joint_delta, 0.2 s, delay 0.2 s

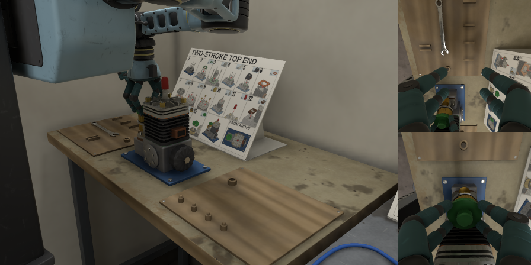R joints 77 -10 -96 73 -101 83 -84, 389 137 138, 0 -1 -100, 98 -21 1, 37, tips 20 -26 130, 19 27 131, -19 26 130, -19 -27 131. L joints 96 58 -106 97 -88 79 25, 494 297 193, 0 0 -100, 98 -22 0, 51, tips 19 34 131, 19 -34 131, -19 -33 131, -19 34 131. Torso joints 842. Base. Camera -278 -561 412, 74 57 -34, 61 -79 0

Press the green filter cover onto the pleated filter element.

R500500500499501501500510t500494500i500505500m500505500r500494500 L500500500500500500500499t500500500i500500500m500500500r500500500 B500500500
